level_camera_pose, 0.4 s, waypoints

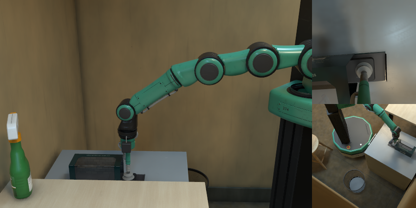R -107 722 1144, -2 100 0, 100 2 -4, 40. Camera 736, 0 35 94, 100 0 0
R473681536498600500600502496040

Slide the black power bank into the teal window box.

R474680536
